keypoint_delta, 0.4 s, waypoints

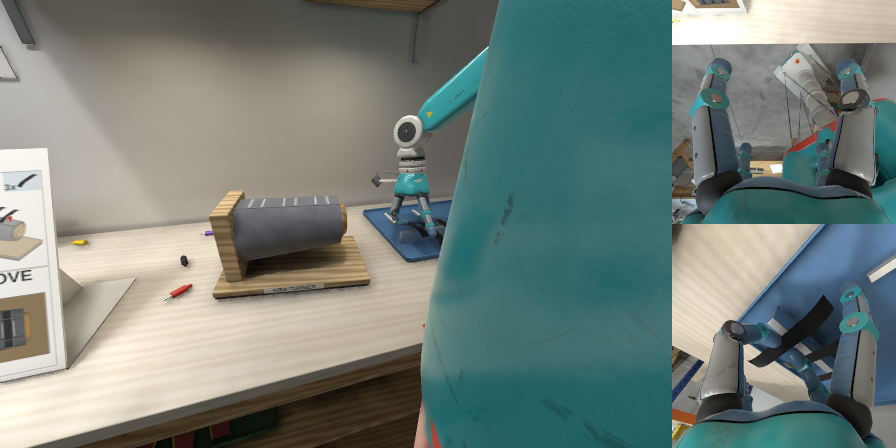R 185 263 516, 5 98 -19, 96 0 27, 13, tips 0 -13 111, 76 0 122, 0 13 111, -85 0 118. L -212 -82 90, 0 100 0, 51 0 86, 126, tips 0 73 123, 73 0 123, 0 -73 123, -73 0 123. Base. Head -59 27. Camera 1178, 0 45 89, 100 0 0

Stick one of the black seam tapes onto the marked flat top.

R443432481514500505488500497t500508494i501500500m500489492r499500499 L500500500499501501499501501 B500500500
